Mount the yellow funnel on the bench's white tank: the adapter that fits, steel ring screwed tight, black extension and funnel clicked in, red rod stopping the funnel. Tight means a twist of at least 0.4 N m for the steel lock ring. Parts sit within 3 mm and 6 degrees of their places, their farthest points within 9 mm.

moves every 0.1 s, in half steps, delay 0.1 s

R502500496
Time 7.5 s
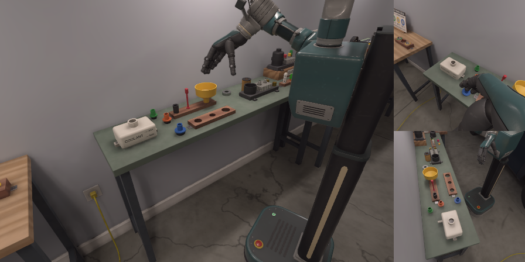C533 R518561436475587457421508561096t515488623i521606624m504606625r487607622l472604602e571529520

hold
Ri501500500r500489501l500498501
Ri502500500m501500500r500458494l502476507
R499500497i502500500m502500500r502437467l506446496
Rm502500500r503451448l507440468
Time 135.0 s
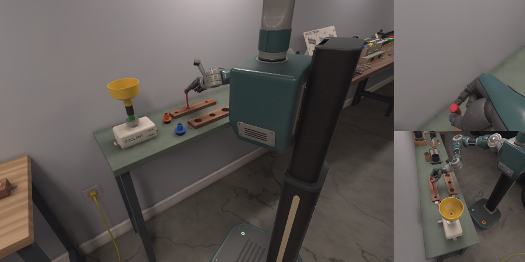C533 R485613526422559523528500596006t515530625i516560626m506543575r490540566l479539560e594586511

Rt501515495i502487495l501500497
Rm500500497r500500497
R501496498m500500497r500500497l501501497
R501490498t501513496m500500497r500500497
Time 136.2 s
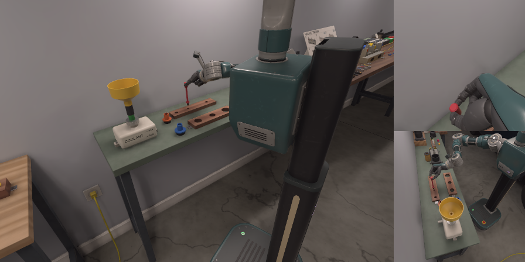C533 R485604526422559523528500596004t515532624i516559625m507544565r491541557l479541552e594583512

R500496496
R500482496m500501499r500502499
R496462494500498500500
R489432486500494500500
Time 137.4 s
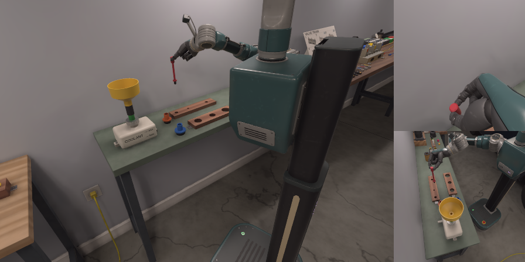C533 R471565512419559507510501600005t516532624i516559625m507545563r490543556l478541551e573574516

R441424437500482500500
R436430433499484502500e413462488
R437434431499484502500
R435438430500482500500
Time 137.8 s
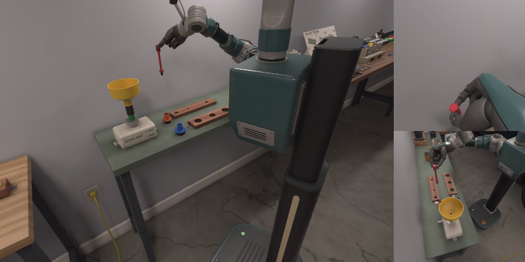C533 R458549499419558496497502600005t516532624i516559625m507545562r490543556l478541551e554567515

R434444429500482500500
R431452426499482502500
R427462424499482502500e432470466
R425488423500482500500e439480465
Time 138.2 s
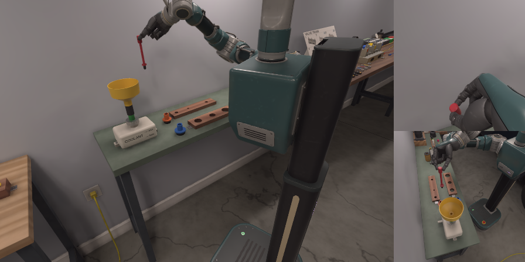C533 R444537484420558485484503599005t516532624i516559625m507545562r490543556l478541551e536559509

R429514425500482500500
R441550437497486501500
R456572453499490502500
R477590474499494502500
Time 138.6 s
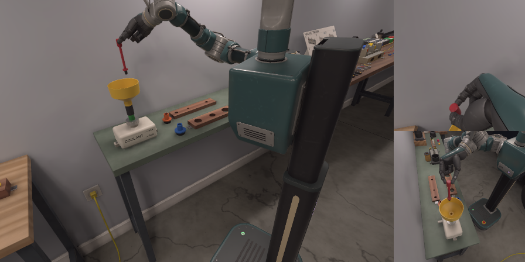C533 R429540469423558475472503596005t516532624i516559625m507545562r490543556l478541551e524559501

R494590489e516556508
R502574496e518540508
R502550496
R502526496
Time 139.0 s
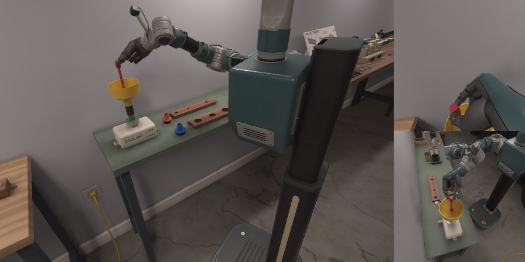C533 R426558466423558473469504595005t516532624i516559625m507545562r490543556l478541551e525570502

hold
hold
hold
R501504498503500499500
R501510498
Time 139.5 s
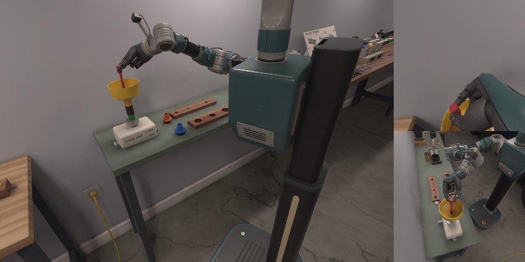C533 R426562466423558473469504595005t516532624i516559625m507545562r490543556l478541551e526572502

R502512496
R502508496
R500508496
R500510496
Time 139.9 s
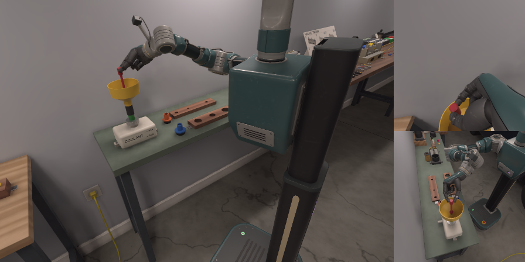C533 R426564466423558473469503595005t516532624i516559625m507545562r490543556l478541551e526573502

R502512496501500498500
R501512498
R501512498
R499512497
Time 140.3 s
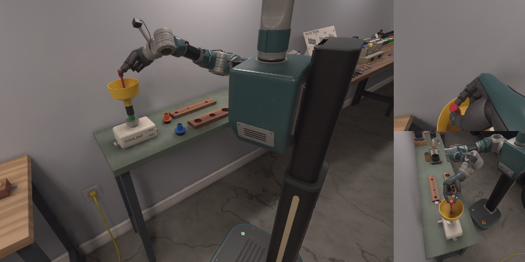C533 R426566466424559474469503595005t517532624i516559625m507545562r490543556l478541551e527574502

R500512496503500499500
hold
hold
hold
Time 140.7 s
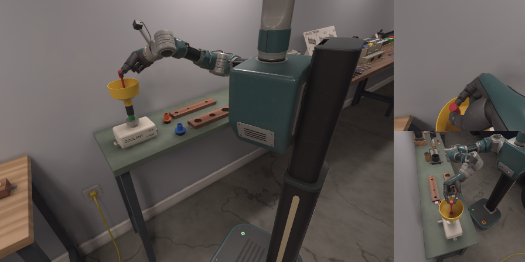C533 R426567466423559474469501595005t517532624i517559625m507545562r490543556l478541551e527575502

R499514497
R499522497
R500526496
R500526496
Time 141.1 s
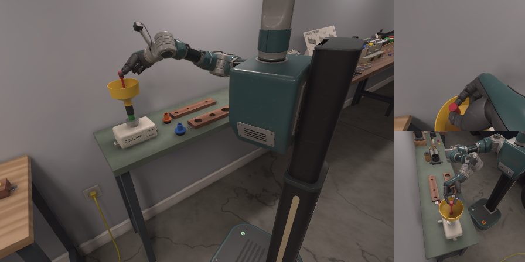C533 R426568466423559474469501595005t518532624i517559625m507545562r490543556l478541551e527576502

R500520496
R500516496499500497500
hold
Rt497514496
R497512496t498510497i501491497
R499506497t499503499i500497499
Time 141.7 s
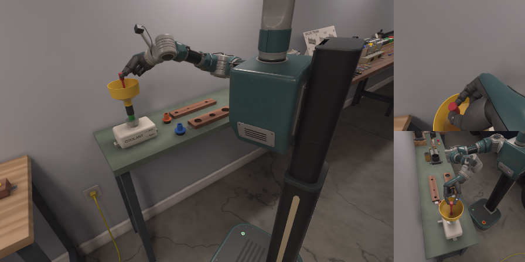C533 R427570466423558474469501595005t519532624i517559625m507545562r490543556l478541551e528577502

R499500497501498498500t500499500i500501500
R499498497501496498500t500499500i500501500
R502496496500496500500t500499500i500502500
R508484497500498500500t500498500i500502500e507486508
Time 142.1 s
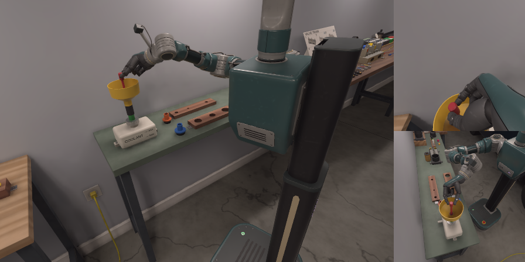C533 R426570466424559473468502595008t520530624i517560625m507545562r490543556l478541551e528577503

R515468500t499494500i500507500m500499502r500499501l500499501
R532446502t497494500i499508500m500499505r500499502l501498503
R550434497t497496500m500499506r500498506l501498505
R574440488t497499500i499503500m500500506r500499504l500499503
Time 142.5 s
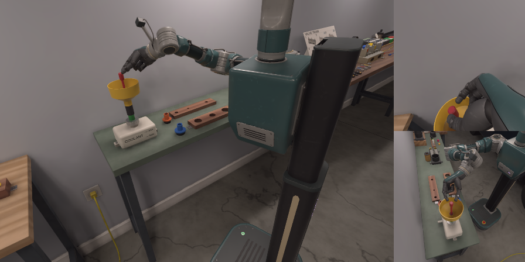C533 R430563467424559472467502594016t518525624i516567625m507544565r490542557l478540552e530573504

R591458480m500500506r500497504l500500502e536476523
R594468478m499500505r500498504l500500502
R588472477i499501500
R567478480
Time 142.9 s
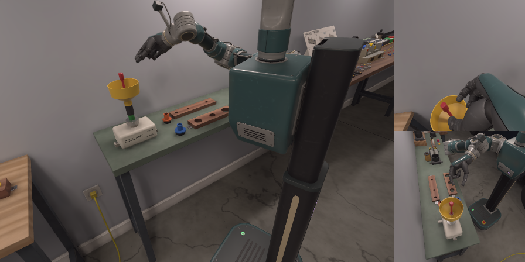C533 R447553464424559472467502594018t516524624i516570625m506544573r490539563l478539556e536568508

R542486486m500500501r500501501l500500502
R519494491r500501501
Rr500501501
Rl501500501
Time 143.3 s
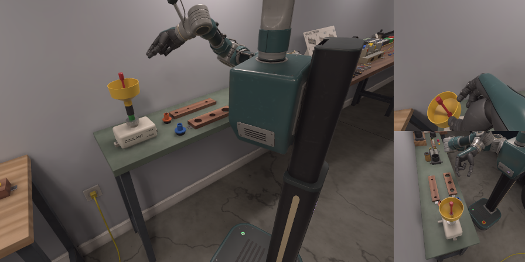C533 R458550462424559472467502594018t515524624i515571625m506544574r490540565l478539558e538566510

hold
hold
hold
R502500496
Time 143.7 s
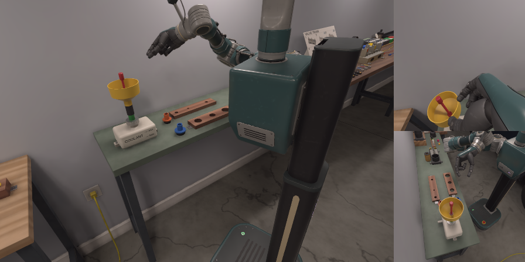C533 R458550462424559472467502594018t515524624i515571625m506544574r490540566l479539559e538566510

hold
hold
R500500496
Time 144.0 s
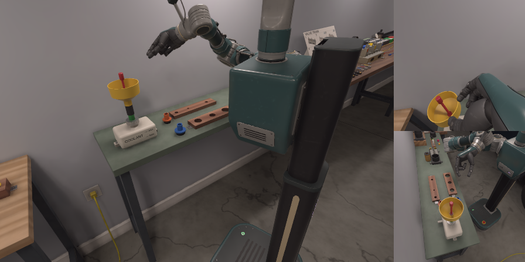C533 R458550462424559472467502594018t515524624i515571625m506544574r490540566l479539559e538566510

hold
hold
hold
hold
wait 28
done
